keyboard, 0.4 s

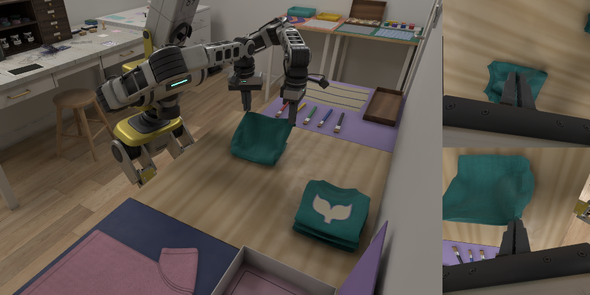R 95 512 1016, 12 99 1, -97 11 22, 2. L 241 521 942, 3 100 -5, -44 -3 -90, 6. Base. Camera 660, 0 56 83, 100 -1 0

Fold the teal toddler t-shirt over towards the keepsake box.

R> a19 r29 s43 i3 q8 j1 z2 L> a20 r28 s39 k1 e1
